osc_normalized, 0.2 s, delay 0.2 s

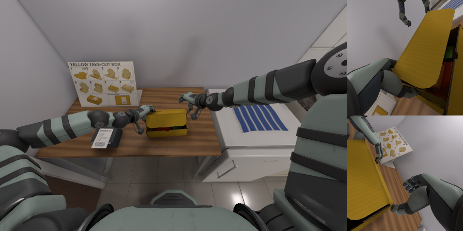R 546 -57 187, 22 20 -95, 78 55 30, 55, tips 12 5 104, 17 73 105, 3 71 105, -10 71 102. L 528 132 119, 27 -18 -94, -82 48 -33, 57, tips 12 -8 105, 17 -80 105, 3 -75 105, -10 -72 102. Base. Head 0 52. Camera 129 0 635, 62 0 -78, 0 -100 0

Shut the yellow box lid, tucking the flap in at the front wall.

[-0.081, 0.123, 0.025, -0.062, 0.135, -0.268, -0.48, -0.002, -0.007, 0.000, 0.000, 0.000, 0.000, 0.000, 0.011, 0.000, 0.000, 0.009, 0.000, 0.000, 0.004, -0.001, 0.000, 0.000, 0.000, 0.07, 0.000, 0.000, 0.000, 0.000, 0.000, 0.000, 0.000, 0.000, 0.000, 0.000, 0.000, 0.000, 0.000, 0.000, 0.000, 0.000, 0.000]
